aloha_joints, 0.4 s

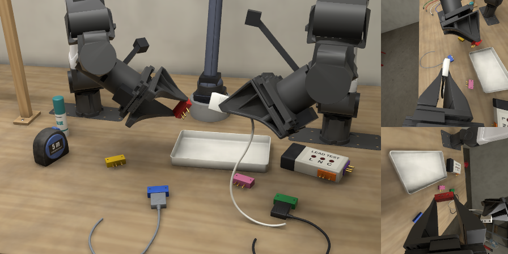R joints 32 6 111 39 42 36, 262 -2 145, -16 78 -61, -5 61 79, 39. L joints 4 7 99 64 40 76, 368 119 206, 5 -77 -63, -91 22 -34, 10. Camera 1087 266 554, -85 -25 -47, -27 96 -2
[0.074, 0.129, 1.725, 1.120, 0.697, 1.332, 0.13, 0.564, 0.096, 1.930, 0.688, 0.736, 0.630, 0.52]

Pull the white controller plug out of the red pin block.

[-0.018, 0.167, 1.612, 1.212, 0.672, 1.326, 0.07, 0.678, 0.071, 1.929, 0.644, 1.047, 0.828, 0.45]
